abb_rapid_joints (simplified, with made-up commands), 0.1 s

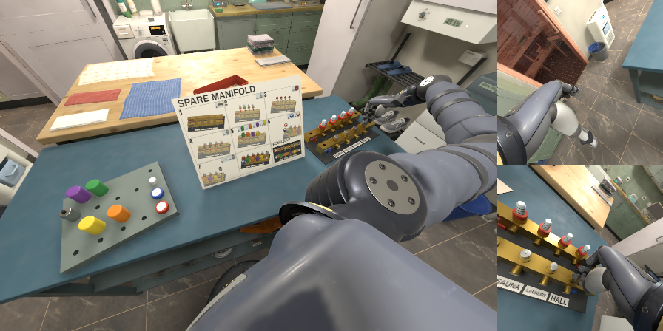R joints 104 121 -100 59 110 -60 -47, 154 -821 82, 2 -1 -100, 93 -37 2, 0, tips 12 42 124, 22 44 123, 6 48 123, -10 42 61, -22 41 55. L joints 58 134 -56 123 96 -53 30, 295 563 236, 0 0 -100, -88 -48 0, 96, tips 15 12 123, 21 -106 124, 4 -106 125, -13 -107 122, -28 -104 102. Torso joints 682. Base. Head -45 52. Camera 101 -46 526, 43 -44 -79, -71 -70 0
T_ROB_R: MoveAbsJ [103.7,121.2,-99.5,58.7,109.8,-60.4,-47.5], v10, fine, tool0;
T_ROB_R: g_MoveTo 0.0;
T_ROB_R: Set_thumb [12.0,42.2,123.8];
T_ROB_R: Set_index [22.0,44.5,122.8];
T_ROB_R: Set_middle [6.1,48.1,122.9];
T_ROB_R: Set_ring [-10.0,41.5,60.5];
T_ROB_R: Set_little [-21.9,40.5,54.7];
T_ROB_L: MoveAbsJ [57.9,134.2,-55.9,123.1,95.6,-52.7,30.3], v10, fine, tool0;
T_ROB_L: g_MoveTo 96.0;
T_ROB_L: Set_thumb [15.1,12.0,123.1];
T_ROB_L: Set_index [21.1,-105.7,124.2];
T_ROB_L: Set_middle [4.0,-106.2,125.3];
T_ROB_L: Set_ring [-12.5,-106.9,121.5];
T_ROB_L: Set_little [-28.1,-104.4,102.2];
Set_torso [681.5];
Set_base [0.0,0.0,0.0];
Set_head [-45.3,52.5];

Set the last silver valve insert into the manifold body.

T_ROB_R: MoveAbsJ [104.1,121.0,-100.8,58.0,109.9,-60.5,-48.1], v80, fine, tool0;
T_ROB_R: Set_thumb [16.3,55.4,118.7];
T_ROB_R: Set_index [22.0,42.6,122.8];
T_ROB_R: Set_middle [6.1,46.2,121.9];
T_ROB_R: Set_ring [-10.0,41.5,59.5];
T_ROB_R: Set_little [-21.5,40.5,54.6];
T_ROB_L: MoveAbsJ [57.6,134.2,-55.0,123.6,95.5,-53.2,31.0], v40, fine, tool0;
Set_torso [680.3];
